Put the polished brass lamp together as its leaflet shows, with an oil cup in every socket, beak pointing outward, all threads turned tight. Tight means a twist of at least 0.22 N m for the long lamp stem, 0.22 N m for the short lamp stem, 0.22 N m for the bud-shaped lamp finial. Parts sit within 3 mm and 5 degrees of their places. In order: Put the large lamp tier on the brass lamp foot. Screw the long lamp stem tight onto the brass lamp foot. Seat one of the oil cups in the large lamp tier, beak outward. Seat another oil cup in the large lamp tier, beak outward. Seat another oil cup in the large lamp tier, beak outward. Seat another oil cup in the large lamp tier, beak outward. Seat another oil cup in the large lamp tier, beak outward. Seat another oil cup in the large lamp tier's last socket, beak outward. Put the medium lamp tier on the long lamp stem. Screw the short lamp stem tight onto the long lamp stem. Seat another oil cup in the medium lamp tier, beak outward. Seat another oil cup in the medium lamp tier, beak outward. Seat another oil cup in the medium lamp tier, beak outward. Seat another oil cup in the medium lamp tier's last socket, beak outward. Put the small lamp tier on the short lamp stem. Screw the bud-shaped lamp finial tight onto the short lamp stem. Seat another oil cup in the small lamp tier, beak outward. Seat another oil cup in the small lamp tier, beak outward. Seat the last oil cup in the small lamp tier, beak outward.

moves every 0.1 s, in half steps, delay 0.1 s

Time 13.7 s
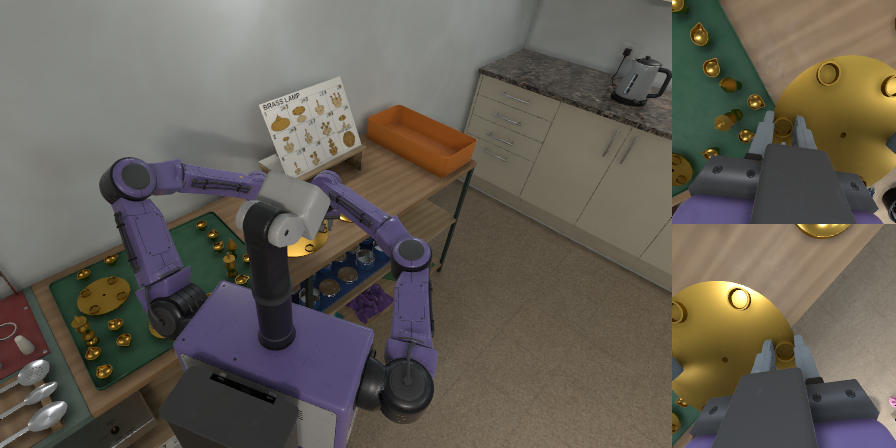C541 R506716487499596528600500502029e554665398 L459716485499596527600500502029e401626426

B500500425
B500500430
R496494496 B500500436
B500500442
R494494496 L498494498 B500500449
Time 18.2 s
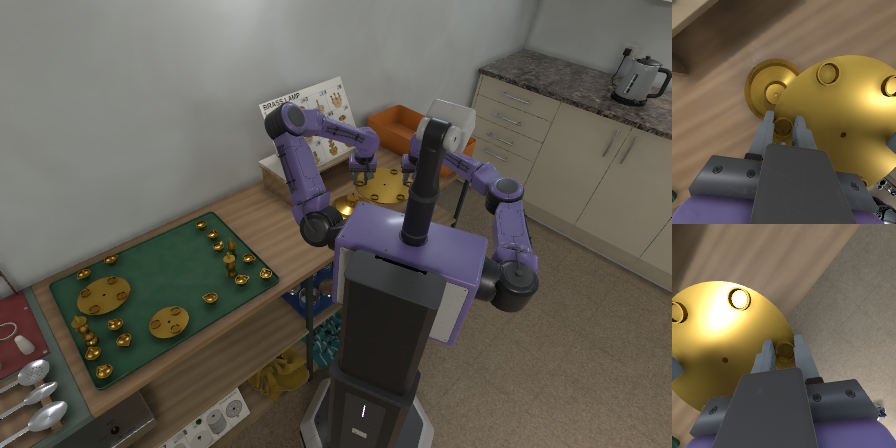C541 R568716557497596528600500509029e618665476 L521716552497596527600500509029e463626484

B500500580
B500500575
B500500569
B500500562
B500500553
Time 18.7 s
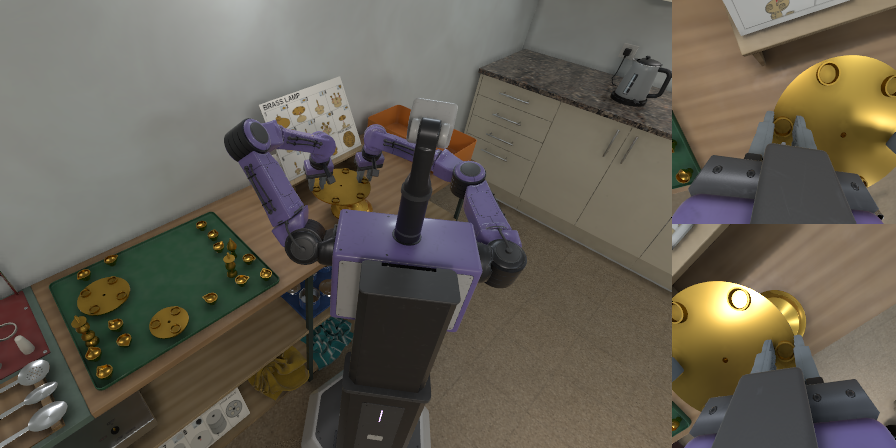C541 R527716557490596526594500535029e597665492 L483716540491596525594500535029e445626460

R502494496 L506492498 B500500543
R504494496 L506492500 B500500532
B500500522
B500500511
R504494498 L508494501
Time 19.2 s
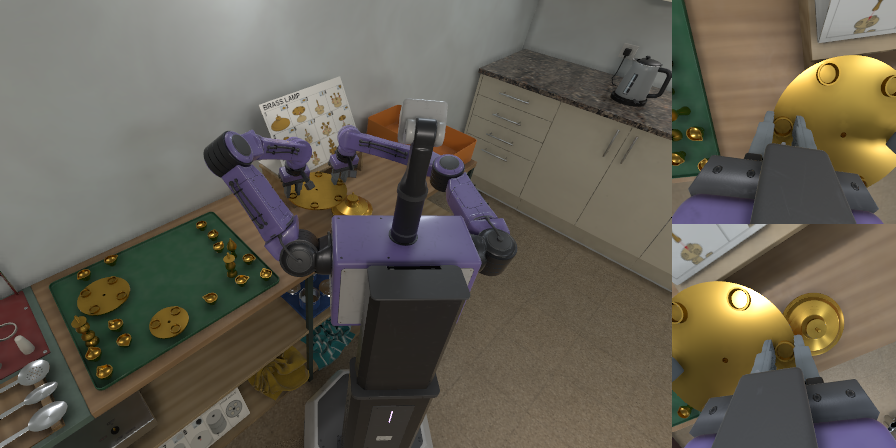C541 R508716553487596525589500546029e588665497 L467716531487596524589500546029e440626449

hold
hold
hold
L502492498
hold
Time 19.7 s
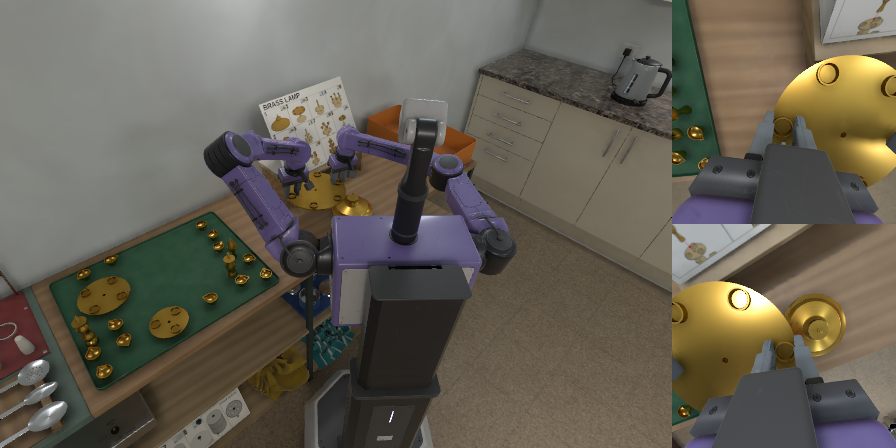C541 R509716554487596525588500547029e588665497 L467716531487596524588500547029e441626450

hold
hold
R514494503 L517496507
R529496510 L531498516
R552500522 L554500528
R571502533 L573502537
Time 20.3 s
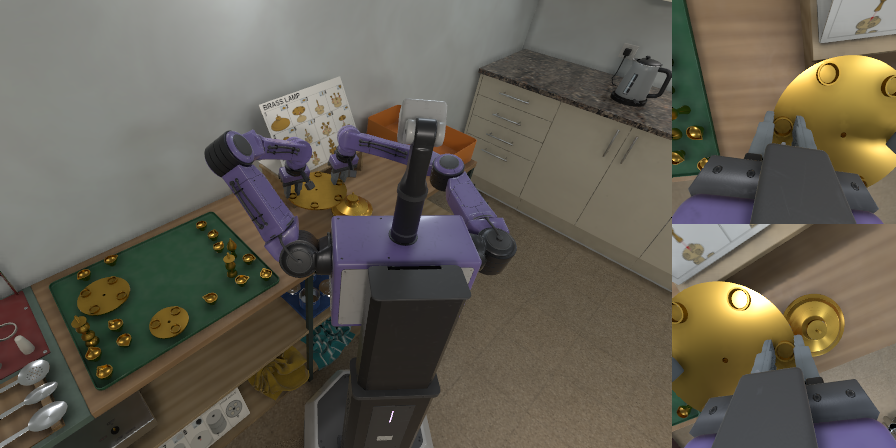C541 R511717555487596525589500546029e591665498 L469717532487596524589500547029e444626453

R587504542e561510512 L589502546e563500562
R598506549e563514512 L600504551
R602506551e567514507 L604502555
R602506551e563514506 L604502555
R596510547 L600506551504500498500
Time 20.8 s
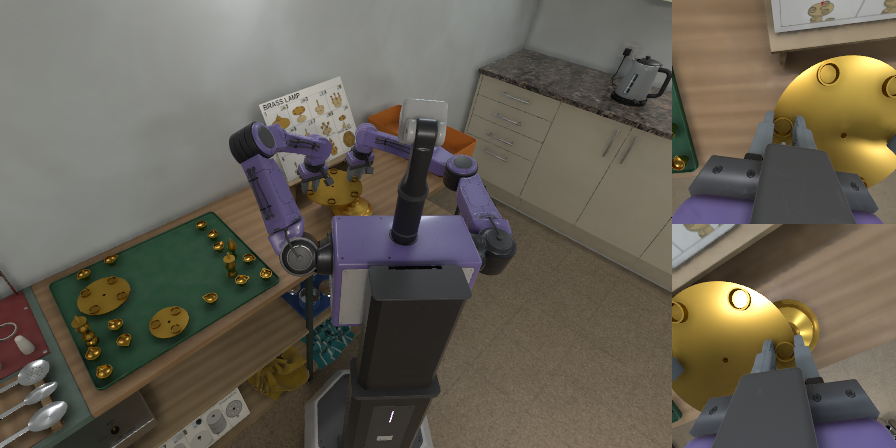C541 R528719565487596525589500547029e604667500 L487719542486596523588501547029e458627466

R587514542 L589510544
R571526533 L573522535
R552536524 L554532526
R531540512 L533538514
R514536503 L517534507
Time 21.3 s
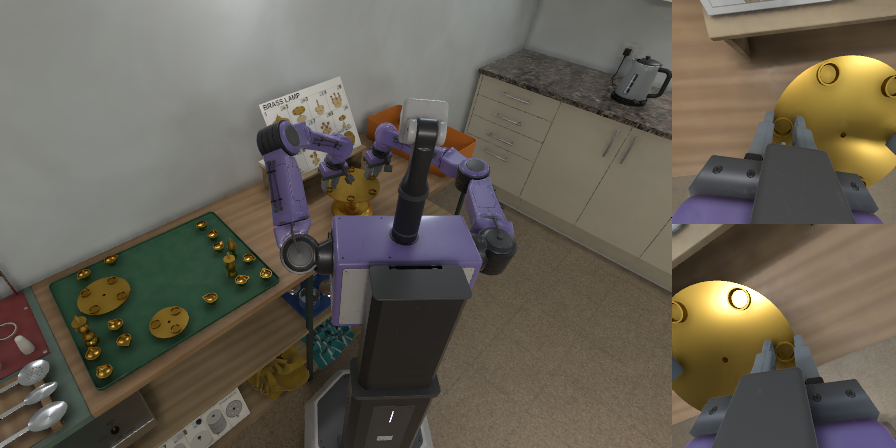C541 R544724573486596524588501547029e611671500 L502724551487596524588501547029e469631475

R504528498 L506526500
R500520494e500516502 L502518496e499514510
R498516494 L502514496e497512508
R498514494 L502512496e497510508
L500506498e498504504
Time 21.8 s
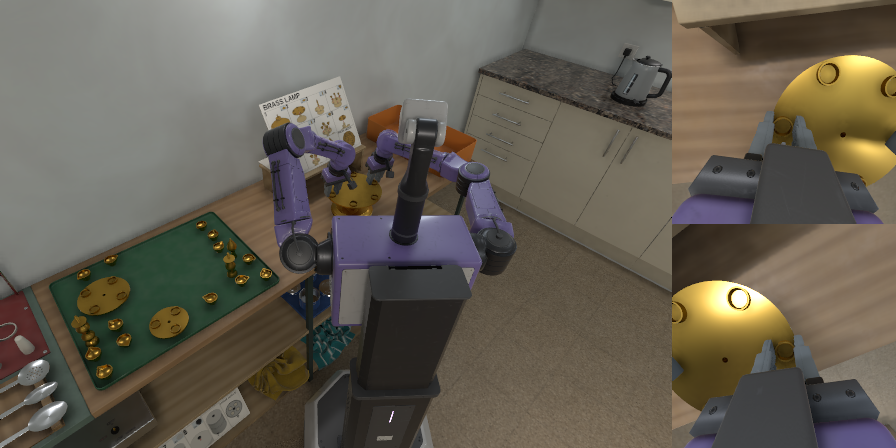C541 R545730574487596525588500547029e611674500 L503730551487596524588500547029e470634478

R498502494 Le500502502
hold
hold
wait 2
R498506496 L502504498
R498518496 L502516498
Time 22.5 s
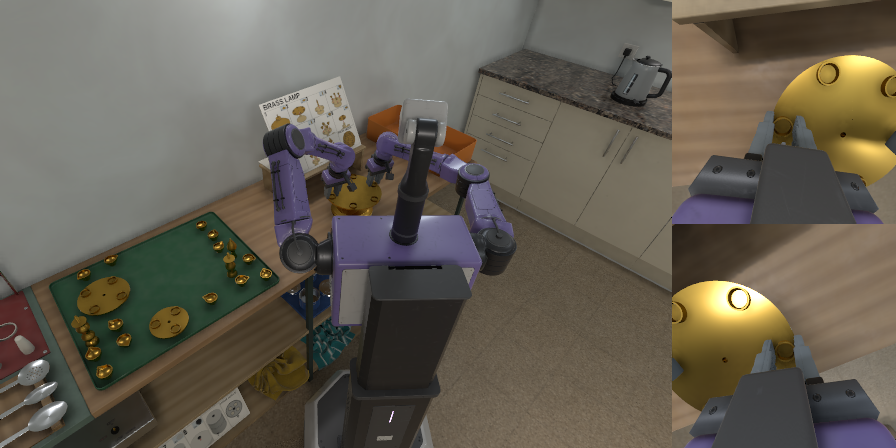C541 R545732574487596525589500546029e611674500 L503731551487596524589500546029e470634478

R498528496 L502526498
R498528496 L500526498
R498518494 L500516498
hold
hold
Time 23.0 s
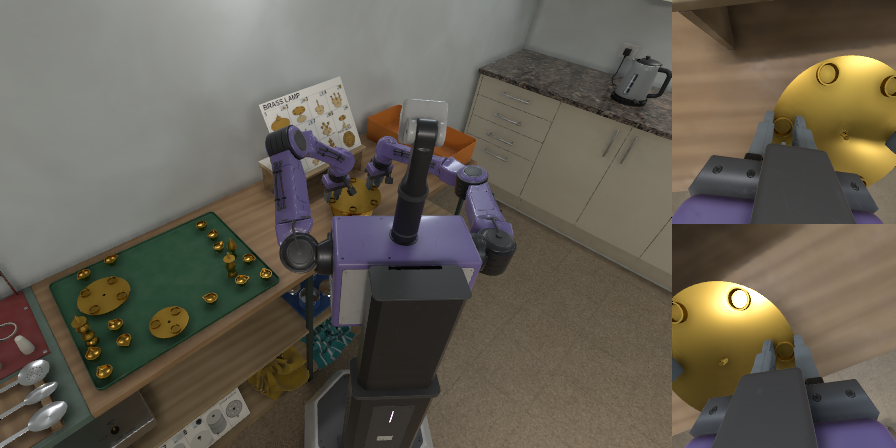C541 R545736574487596525589500546029e611676500 L503736551487596525589500546029e471636480

hold
R498504494498498500513 L500504498500498498513
R498502494
R500500496 L500500498
R502494500 L498494498500500500500
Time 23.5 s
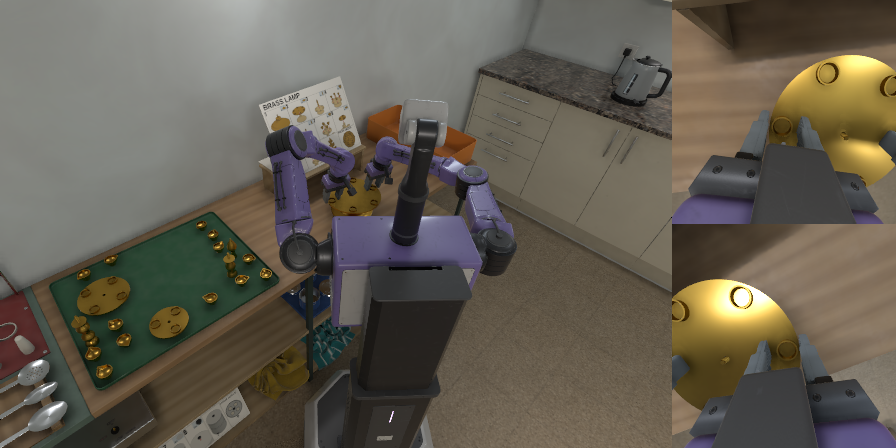C541 R544736573486596524588501547042e611676500 L504736551488596525588499547042e471636480

R502478500 L498480498
R504462498500500498500 L496468498
R519444487e524476498 L478456498498492500500
R542434473498500496500e550468492 L452452497498482500509
R575426451494502496500e587462482 L411450494496462498500e458478471
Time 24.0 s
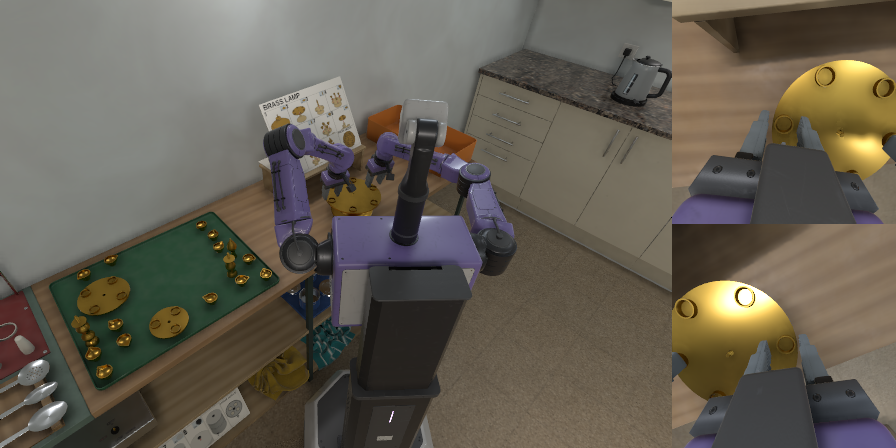C541 R547729571487596524588500547042e614673500 L501730551487596524587500550051e469633477

R602422433490500495500e610456472 L377452491496444496505e449478465
R623424419485500493500e623456459 L351456485496428496500e447480462
R632428410483500493500e623458449 L338460479494416494500e449482463
R638436406483500491500e618462440 L332462474494408494500e453486465
R640442404481500491500e613468432 L329466470495404492500e456488467
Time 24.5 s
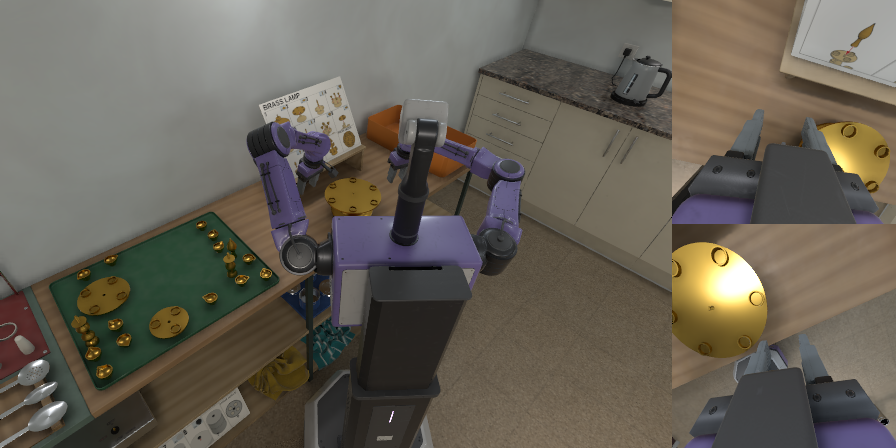C541 R570714557491598517588500547042e638664492 L473722548481597513554499584056e459629470

R644448404481500489500e607476424 L331468464495400492500e458492467
R643452402479500489500e601482419 L333470458497398492500e460494469
R645460401479500489500e594490411 L336470453497396492500e460498469
R643466402481500491500e588496408 L338472447499394492500e460500469
R632474410483500493500e578504410 L341474441501394492500e458502467
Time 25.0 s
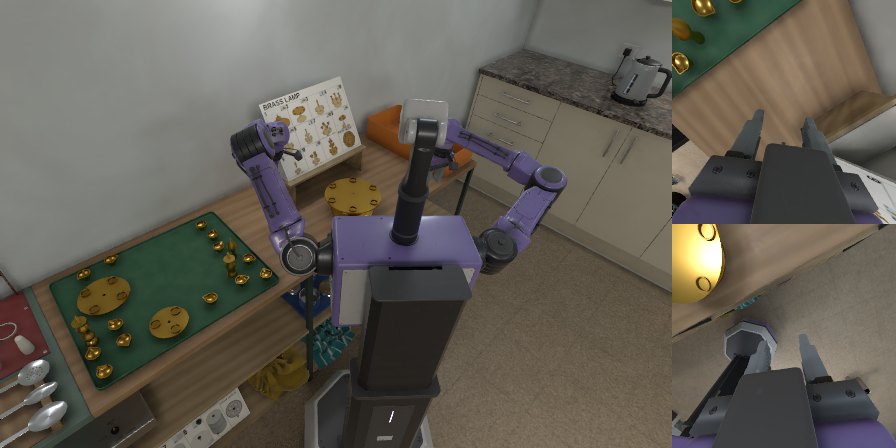C541 R598705538497600506588500547042e659661475 L439715540484599498486500599056e450628463

R617480420485500493500e564510417 L343476435501396492500e457502465
R592488437 L347478429504398494500e457502463
R567492453 L348480423504400494500e457504461
R540496473 L352482416506404496500e459504457
L357484410506408496500e469502462
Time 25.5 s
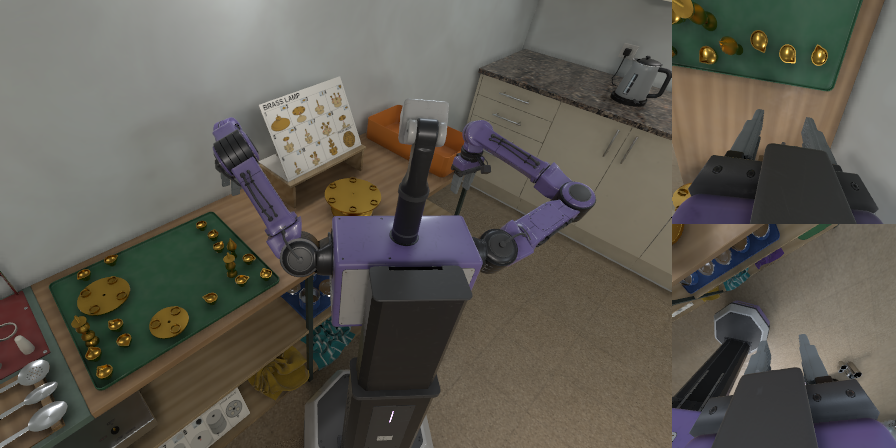C541 R616702526499600500588500547042e669663462 L409711525493599493425500566056e442629455

L363488401504414498500e488494475
L366490395504418498500e503492492
L372492389506424500500e512490505
L375492382506430500500e506496506
L381492376506436502500e498502500
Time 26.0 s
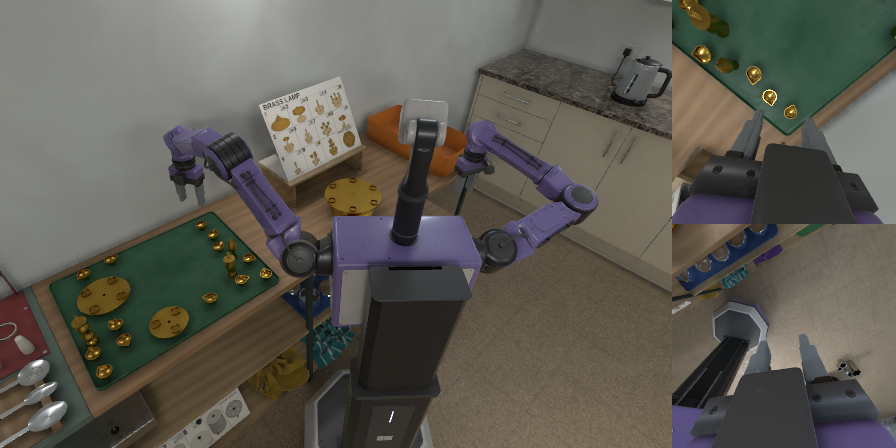C541 R617702525500600500588500547042e669664462 L382709504500600494401501515056e441628453

L389496370504440502500e485508493
L394500365504446502500e477512484
L402504361504452502500e471516480
L409506354502458502500e466516472
L415508350502462502500e464520472
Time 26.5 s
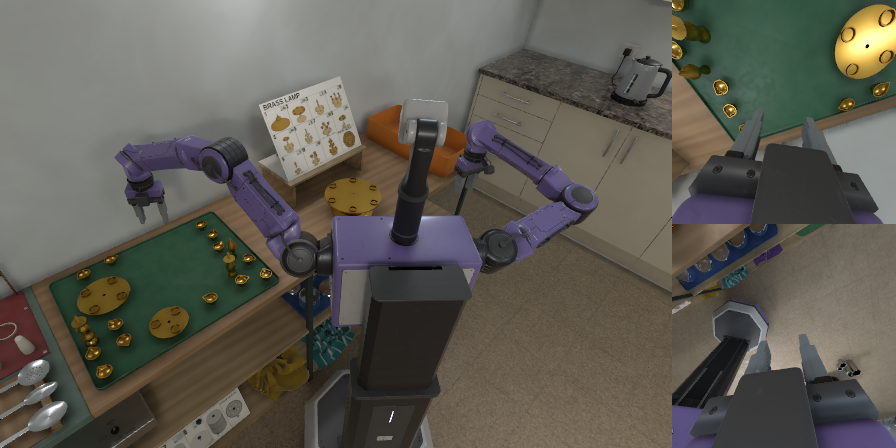C541 R617702525500600499588500547042e669664462 L361709477501600498403500477056e436630449

L423510345502466502500e462522467
L429514343502470502500e460528469
L435516342500474502500e459530463
L441516340500478502500e457534461
L446518337500482502500e457538457
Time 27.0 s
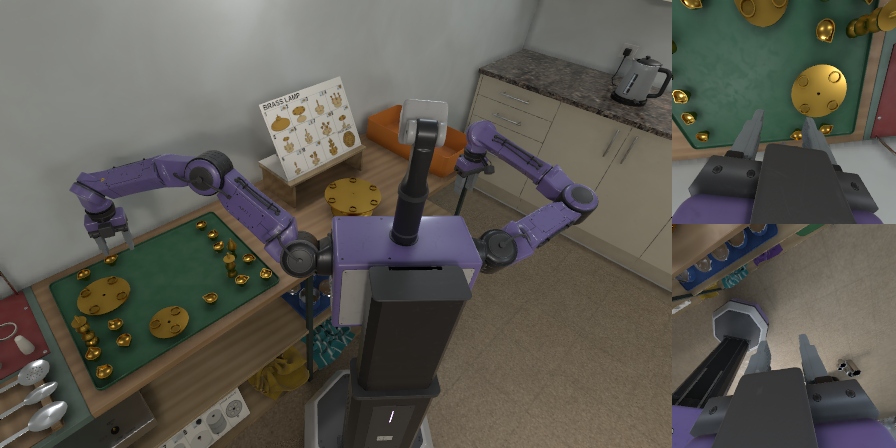C541 R617702525500600499588500547042e669664462 L347711446500600500410500457056e428636442

L452520335500484502500e455546457
L458524337500488500500e455556457
L463528342500490500500e455564455
L470532360500492500500e461564457
L478534381e467560460
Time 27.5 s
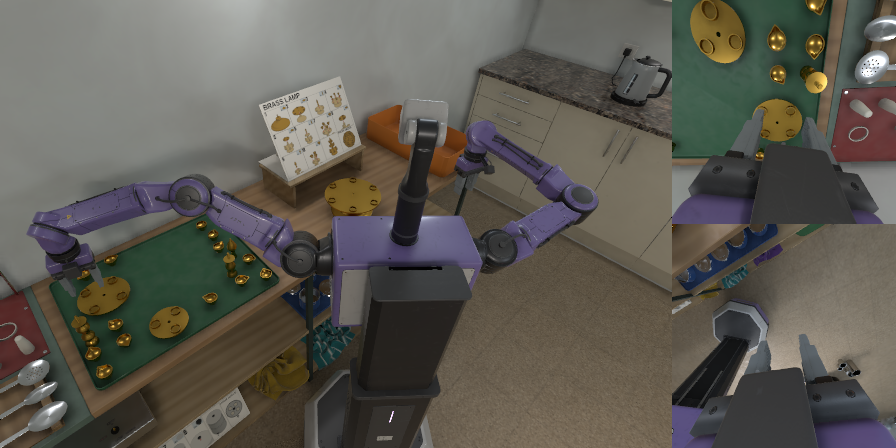C541 R617702525500600500588500547042e669664462 L339715416501600501414501450056e420644434

L486534419498496502500e476546474
L492532450e483534487
L496522478
hold
hold
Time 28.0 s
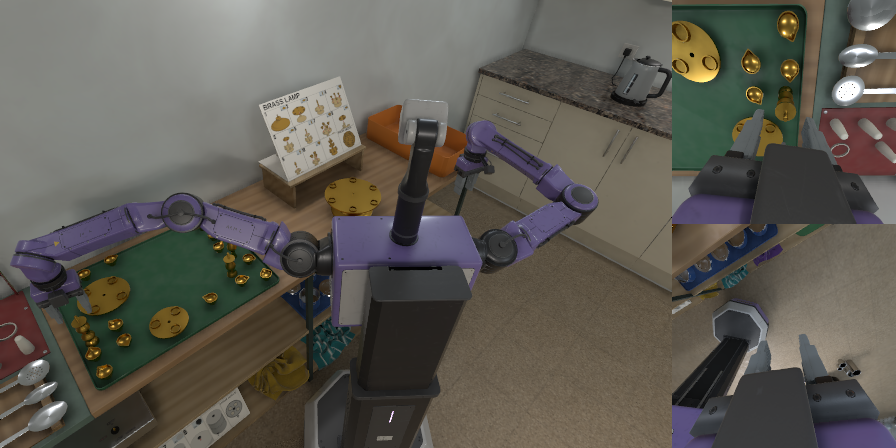C541 R617702525500600500588500547042e669664462 L337722403500600500415500448056e415653429

hold
hold
L498518500500502500500
L496536500
L496556500
L496564500
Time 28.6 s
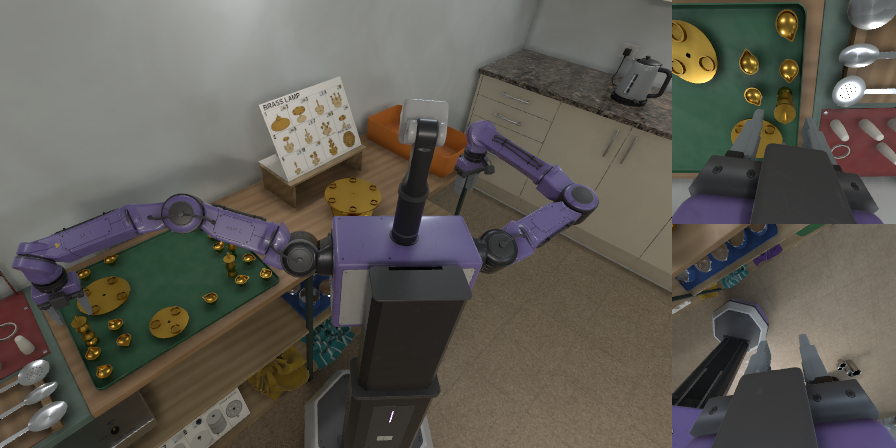C541 R617702525500600500588500547042e669663462 L336724403500600500414500448056e415655429

L498568500
L500566500
L500556500
L500542500
L500524500
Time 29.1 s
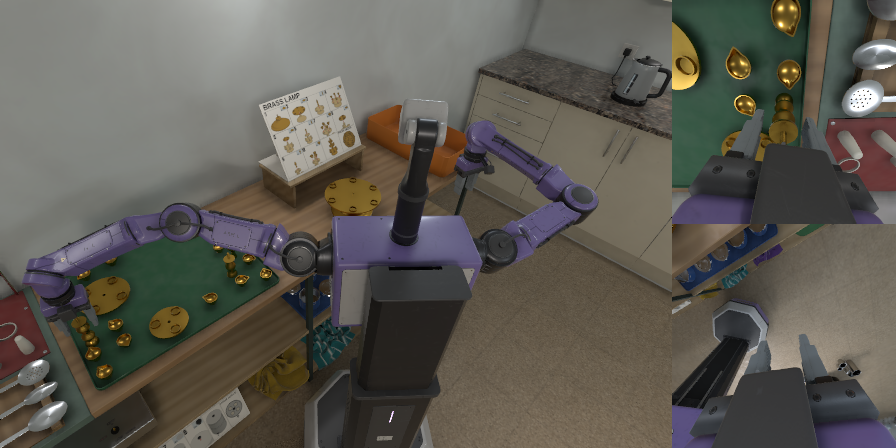C541 R617702525500600500588500547042e669663462 L336738403500600500414500449056e413661427

L500512500500500500475
hold
L500502500
L500502500500500500492
hold
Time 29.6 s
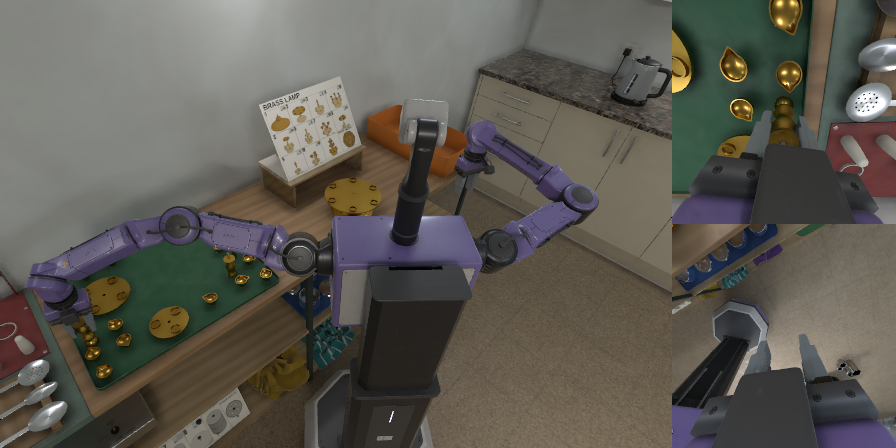C541 R617702525500600500588500547042e669663462 L336740403500600500414500449036e413662427

hold
L500486500
L502466502500502500500
L509436511500510500500
L518410529500522500500
L540398559500536500500
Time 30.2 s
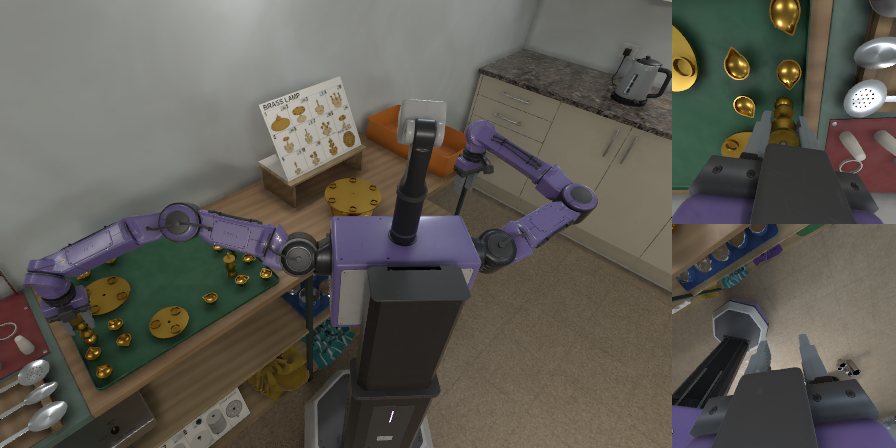C541 R617702525500600500588500547042e669663462 L337733404500600500412500452035e414657430

L560404588500550500500
L580420615500560500500
L591438626500566500500e585408598
L598450633500570498500
L602458631500572498500
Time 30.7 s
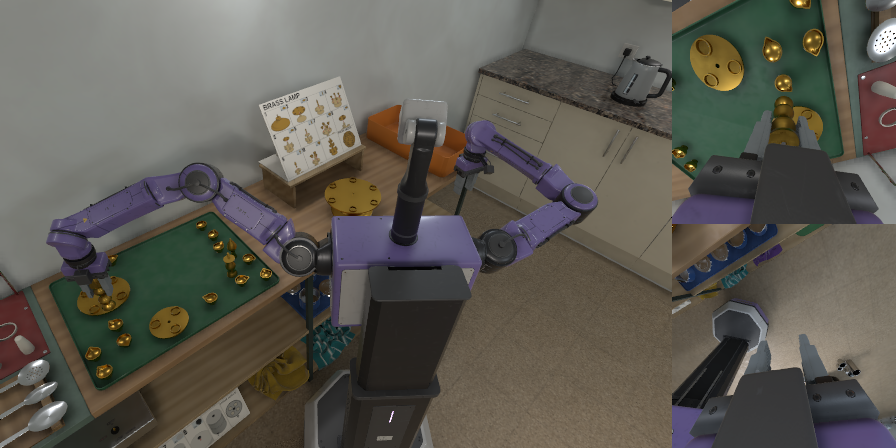C541 R617702525500600500588500547042e669663462 L349719422499600500401499485035e425641443

L604462631500574498500
L605464629500574498500
L609466629500574498500
L611466628500572500500e610454546
L613470626500572500500e611460540
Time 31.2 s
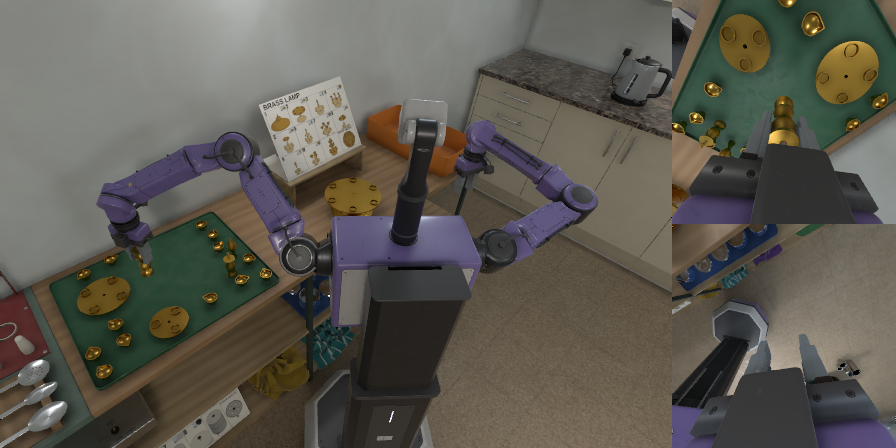C541 R617702525500600500588500547042e669664462 L369713448500600500406500534035e445628457

L615472624500570500500e611466532
L617474622500568498500e608472520
L619476620500566498500e605476513
L620478616500564498500e603480509
L624480616500562500500e601484505
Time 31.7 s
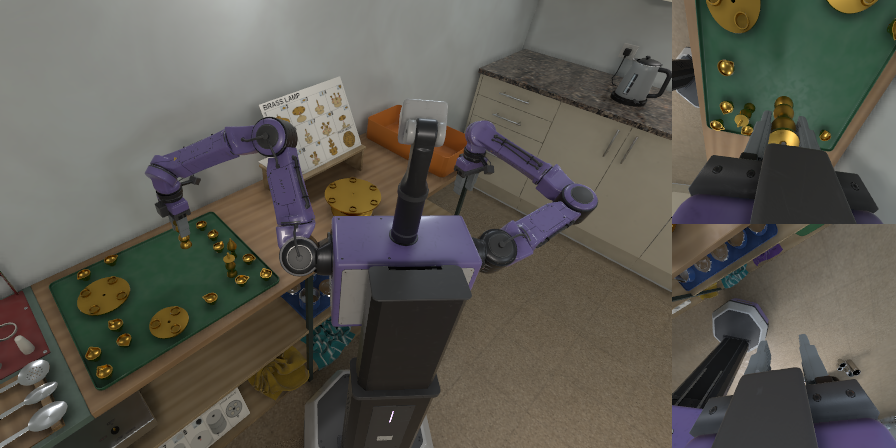C541 R617702525500600499588500547042e669663462 L394708476500600500435500576036e471621464

L626482613502558500500e596490501
L628484611502556500500
L630488609500552498500
L630490607500548500500
L634492605500546498500
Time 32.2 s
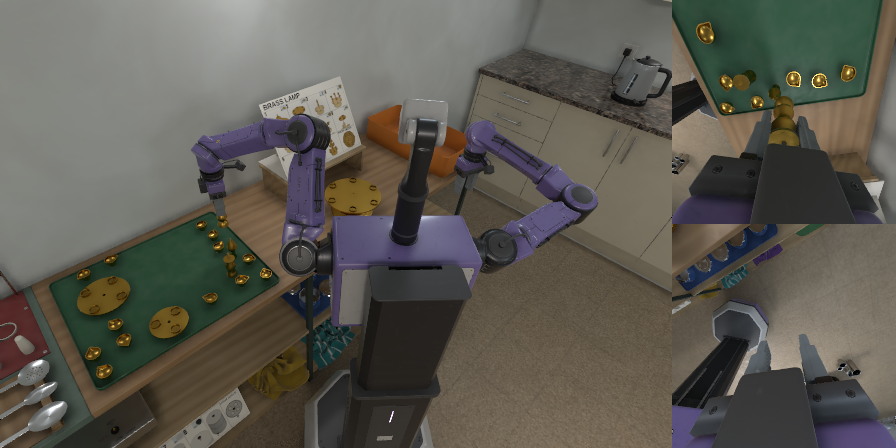C541 R617702525500600499588500547042e669663462 L419706498500600500468500595036e489620465

L636494603500542500500e548490477
L637496601500540498500e526484470
L637498599502536500500e510482469
L639498596502534498500e502486478
L641500594502530500500e495492486
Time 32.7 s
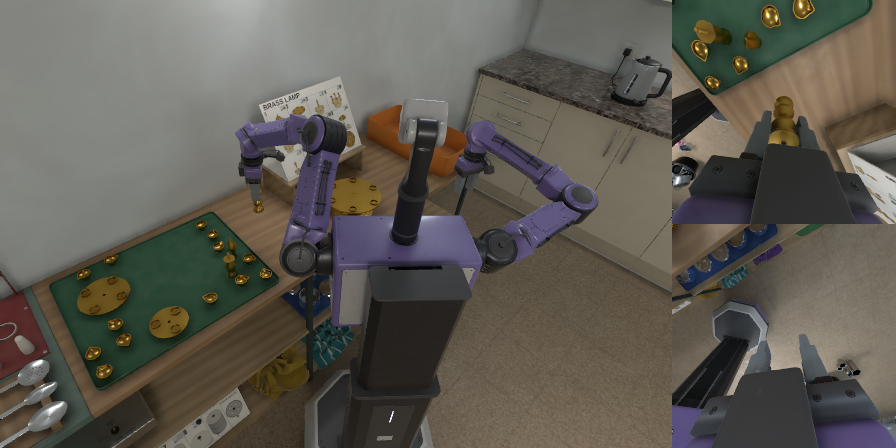C541 R617702525500600499588500547042e669663462 L443706516500600499492501600036e496618461

L645502592502528498500e490496497
L647504590502524500500e487502509
L649506588502522498500e493512521
L648510586502520498500e494520530
L650512582502518498500e495528538
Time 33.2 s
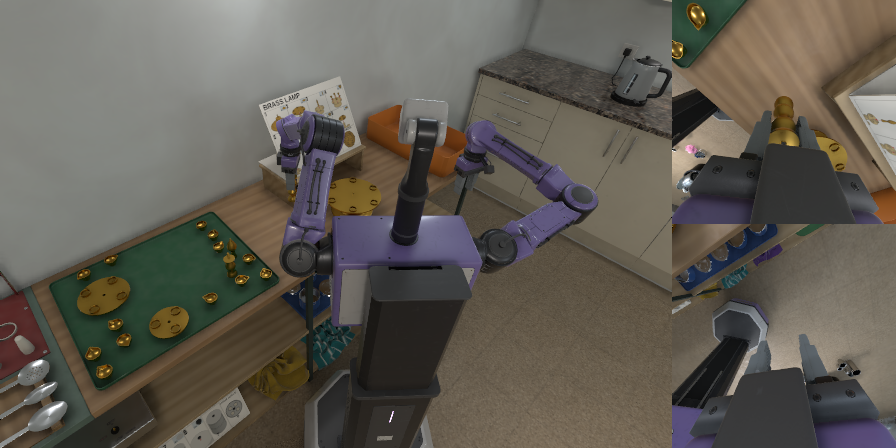C541 R617702525500600499588500547042e669664462 L474708536499600499512501599035e495619463

L650514580502516498500e499536546
L652514575502514500500e504544552
L652516573502512498500e506554558
L649518570502510498500e514562559
L643520564e516570559
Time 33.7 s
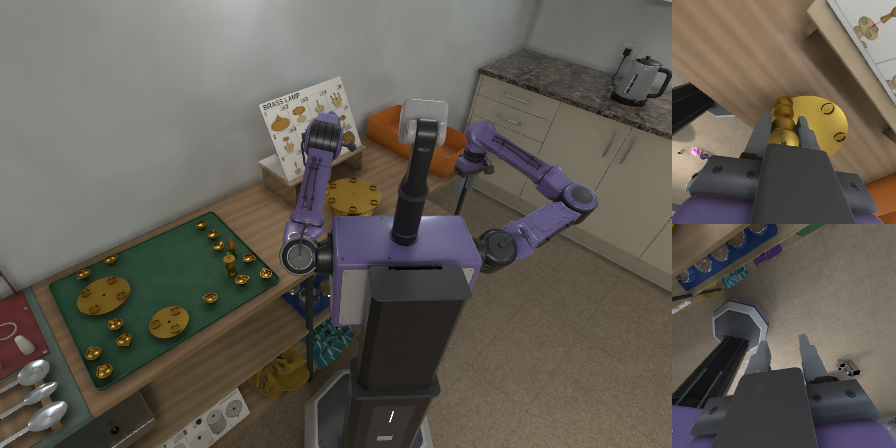C541 R617702525500600500588500547042e669664462 L501712550499600499521501598035e496626471

L626518553504504498500e514570555
L603514543e513564545
L574508531502502498500
L550504521
L529500512
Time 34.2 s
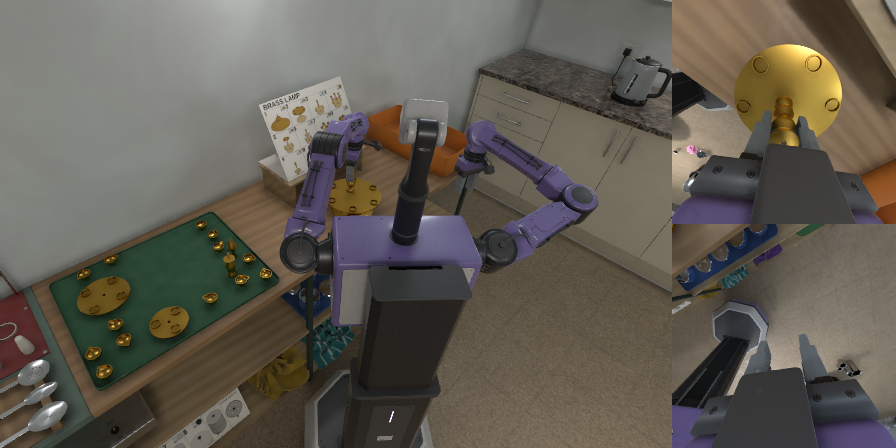C541 R617702525500600499588500547042e669664462 L523716560500600499524501597035e500641482

L514498505502500500500
hold
hold
hold
hold
hold
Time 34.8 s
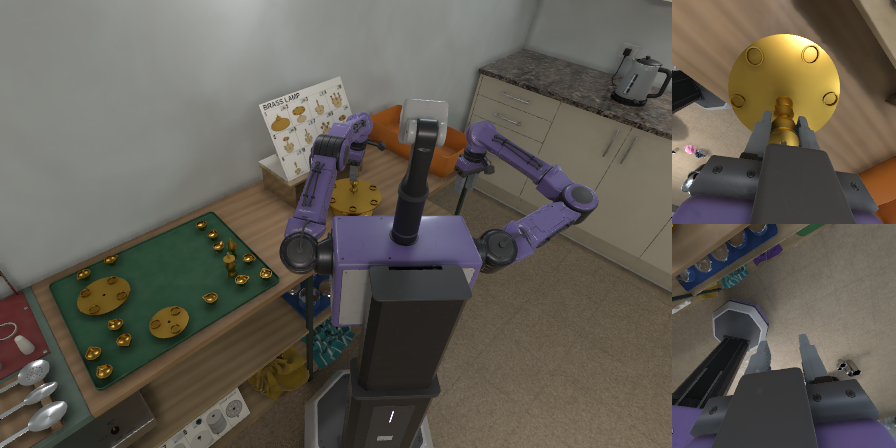C541 R617702525500600499588500547042e669664462 L525717561500600500524500597035e501642482

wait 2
L498502498
L496510498e490504507
L496516498e487506509
L498518498e487506509
L500514498
L500508498
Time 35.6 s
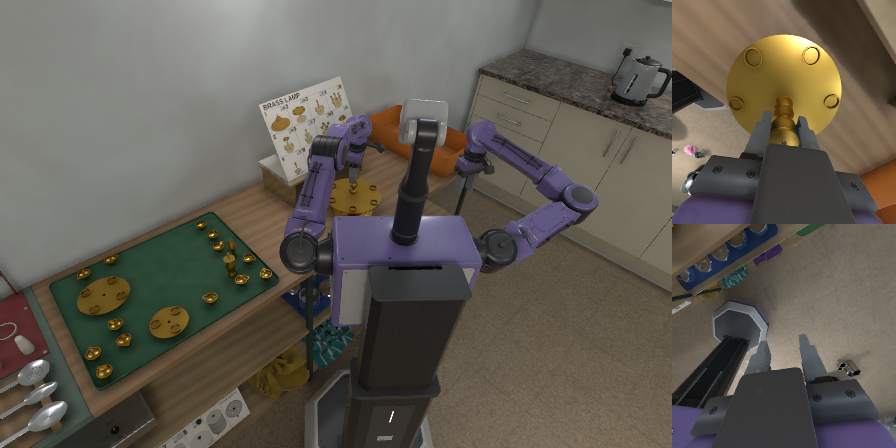C541 R617702525500600499588500547042e669664462 L525719561500600500524500597035e499643483

hold
L500500500
hold
hold
hold
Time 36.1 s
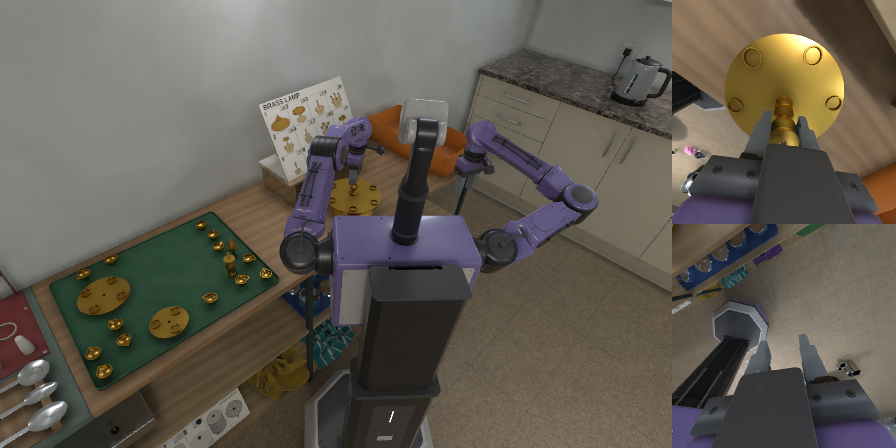C541 R617702525500600499588500547042e669663462 L525721560500600500524500597036e499644484

L500498500
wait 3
L500500500500522500500
L500500500500550500500
L500500500500588500500
L500500500500616500500
L500500500500634500500
